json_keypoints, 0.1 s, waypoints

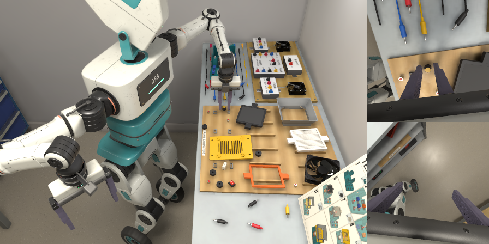R 220 -470 229, 0 0 -100, -40 -92 0, 128. L 295 315 32, 0 0 -100, 91 42 0, 30. Base. Camera 705 -711 993, -39 61 -69, 87 48 -6
{"right": {"points": [219.9, -470.5, 349.0, 249.3, -402.4, 229.2, 190.2, -538.1, 228.9]}, "left": {"points": [294.9, 315.7, 152.3, 317.2, 325.6, 32.2, 272.1, 304.9, 32.4]}, "base": [0.0, 0.0, 0.000]}

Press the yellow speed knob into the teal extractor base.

{"right": {"points": [220.2, -470.1, 349.2, 248.9, -401.6, 229.4, 190.7, -537.7, 229.1]}, "left": {"points": [295.0, 315.6, 152.8, 303.9, 319.3, 32.8, 285.7, 311.0, 32.8]}, "base": [-0.1, 0.0, 0.000]}
